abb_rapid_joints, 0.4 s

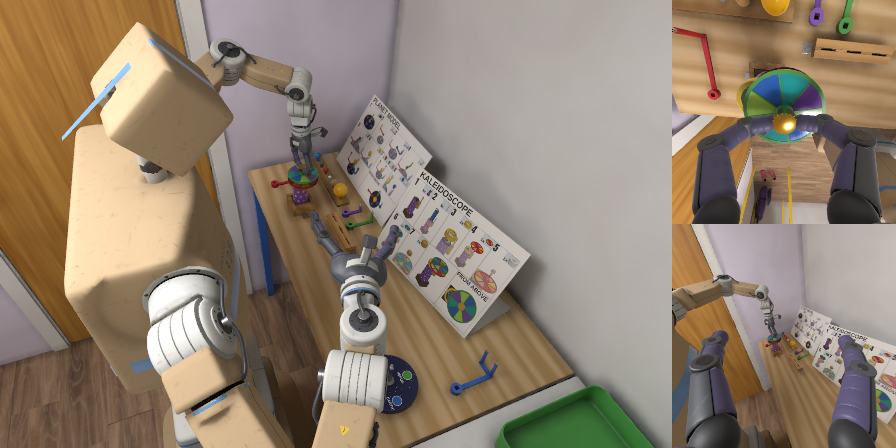R joints 27 62 -4 143 -39 11 -165, 325 -124 532, 33 94 -7, 92 -34 -21, 126, tips 0 -74 146, 0 74 147. L joints 102 54 -125 80 -67 11 -145, 399 476 196, 0 0 -100, 16 -99 0, 19, tips 0 19 129, 0 -17 130. Torso joints 616. Base. Camera 85 -648 1098, 26 67 -70, 94 -34 2
T_ROB_R: MoveAbsJ [26.6,61.8,-3.6,143.2,-38.5,11.4,-165.4], vmax, fine, tool0;
T_ROB_R: g_MoveTo 126.1;
T_ROB_R: Set_thumb [0.0,-74.4,146.1];
T_ROB_R: Set_index [0.0,73.6,146.7];
T_ROB_L: MoveAbsJ [102.4,54.4,-124.7,80.0,-66.8,11.1,-145.2], vmax, fine, tool0;
T_ROB_L: g_MoveTo 19.3;
T_ROB_L: Set_thumb [0.0,18.9,129.2];
T_ROB_L: Set_index [0.0,-17.0,129.9];
Set_torso [616.3];
Set_base [0.0,0.0,0.0];

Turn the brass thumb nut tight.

T_ROB_L: MoveAbsJ [102.3,54.4,-124.6,79.9,-66.9,11.2,-144.5], vmax, fine, tool0;
T_ROB_L: g_MoveTo 17.6;
T_ROB_L: Set_thumb [0.0,19.3,129.1];
T_ROB_L: Set_index [0.0,-16.9,130.0];
